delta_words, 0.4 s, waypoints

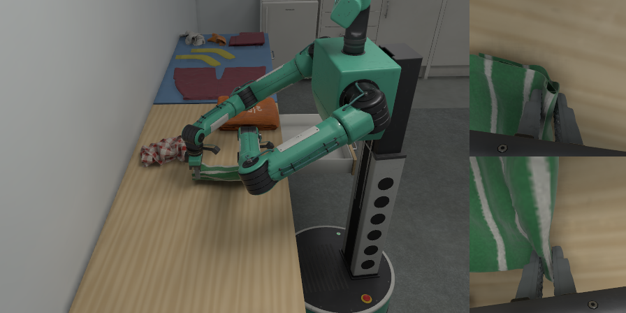R -186 1054 1412, 1 100 9, -3 9 -100, 12. L 28 1054 1400, -1 99 10, -2 10 -99, 15. Base. Camera 1896, -2 57 82, 100 3 0

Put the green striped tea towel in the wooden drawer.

R right 1 up 135 away 71 tipaway 0 close 5 L right 2 up 134 away 78 tipaway 0 close 7 B500500500
